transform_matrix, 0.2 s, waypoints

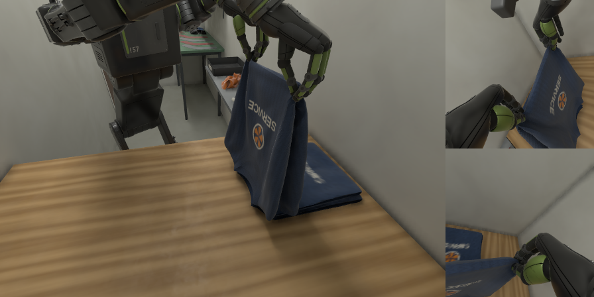R 704 10 392, 9 6 -99, 85 51 10, 0, tips 19 42 123, 23 57 127, 8 49 127, -12 47 121, -28 50 109. L 495 108 391, 10 6 -99, -89 -44 -11, 0, tips 14 -47 124, 16 -62 127, 4 -59 126, -12 -48 120, -28 -53 109. Base. Camera 891 -339 547, -58 53 -62, 66 75 2
right matrix: -0.515 0.853 0.085 0.704 0.857 0.512 0.058 0.010 0.006 0.103 -0.995 0.392; gripper: 0.000; thumb: 0.019 0.042 0.123; index: 0.023 0.057 0.127; middle: 0.008 0.049 0.127; ring: -0.012 0.047 0.121; little: -0.028 0.050 0.109
left matrix: 0.448 -0.889 0.097 0.495 -0.894 -0.444 0.055 0.108 -0.006 -0.111 -0.994 0.391; gripper: 0.000; thumb: 0.014 -0.047 0.124; index: 0.016 -0.062 0.127; middle: 0.004 -0.059 0.126; ring: -0.012 -0.048 0.120; little: -0.028 -0.053 0.109
base: 0.000 0.000 0.000

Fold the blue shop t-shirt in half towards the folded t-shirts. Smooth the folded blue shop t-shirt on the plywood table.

right matrix: -0.523 0.848 0.084 0.705 0.852 0.520 0.058 0.013 0.006 0.102 -0.995 0.393; thumb: 0.019 0.073 0.107; index: 0.019 0.034 0.117; middle: 0.005 0.037 0.120; ring: -0.012 0.048 0.121; little: -0.028 0.049 0.109
left matrix: 0.449 -0.888 0.096 0.496 -0.893 -0.446 0.056 0.110 -0.007 -0.111 -0.994 0.392; thumb: 0.020 -0.080 0.106; index: 0.019 -0.037 0.117; middle: 0.005 -0.047 0.121
base: -0.001 0.000 -0.004
